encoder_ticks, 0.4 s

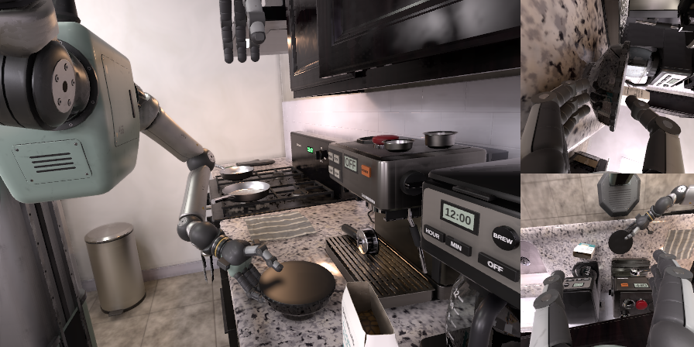R joints -14 147 60 116 -84 61 69, 366 -185 533, 0 0 -100, 0 100 0, 126, tips 0 -75 145, 23 74 147, 0 74 147, -23 74 147. L joints 43 35 -121 110 52 -18 -143, 400 -56 53, 64 -73 -25, 16 -19 97, 53, tips 0 37 145, 23 -34 146, 0 -34 146, -23 -34 146. Torso joints 896. Camera 284 -649 441, 17 96 -22, 98 -19 -9
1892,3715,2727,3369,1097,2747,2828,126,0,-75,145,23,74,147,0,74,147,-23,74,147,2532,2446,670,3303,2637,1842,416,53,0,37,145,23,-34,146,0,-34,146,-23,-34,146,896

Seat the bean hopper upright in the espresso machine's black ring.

1893,3715,2727,3369,1097,2747,2828,126,0,-75,145,23,74,147,0,74,147,-23,74,147,2532,2445,671,3299,2637,1845,417,26,0,30,144,23,-28,146,0,-29,147,-23,-28,145,896
